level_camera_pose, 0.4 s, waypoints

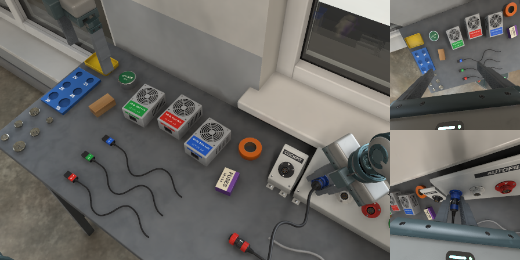R 231 777 392, -26 93 27, 47 37 -81, 26. L -275 576 634, 0 100 0, 70 0 -71, 128. Base. Camera 858, -5 81 58, 100 6 0
R558694348474593527547537419026 L431644409500600500570500429128 B500500500

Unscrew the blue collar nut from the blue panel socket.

R558694348490599508572513432000
